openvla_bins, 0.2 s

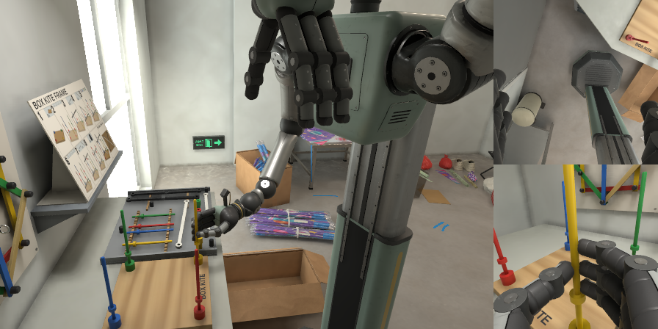R -142 200 935, -66 28 -69, -75 -28 60, 2, tips 0 -10 145, 23 10 147, 0 9 146, -23 9 146. L 43 -80 374, -2 93 38, -47 -34 81, 126, tips 0 76 145, 23 -74 147, 0 -74 147, -23 -74 147. Base. Camera 670, 2 -93 -38

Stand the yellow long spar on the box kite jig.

129 129 129 128 128 128 0 128 128 128 128 128 128 128 128 128 128 128 128 128 128 128 128 128 128 255 128 128 128 128 128 128 128 128 128 128 128 128 128 128 128
